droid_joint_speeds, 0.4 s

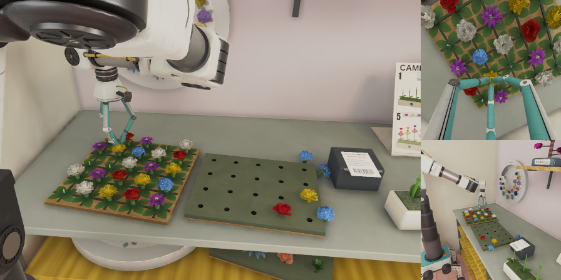R joints 62 13 -83 79 62 -85 -50, 593 25 72, 0 0 -100, -44 90 0, 7, tips 0 -9 199, 9 5 198, -9 5 198. Torso joints 460. Base. Camera -250 -329 604, 85 7 -52, 9 -100 1

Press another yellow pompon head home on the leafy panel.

[-0.02, -0.02, -0.01, -0.05, -0.02, 0.04, -0.02, 0.93, 0.000, -0.023, 0.009, 0.018, 0.013, 0.010, -0.018, 0.013, 0.010, 0.000, 0.000, 0.000, 0.000]
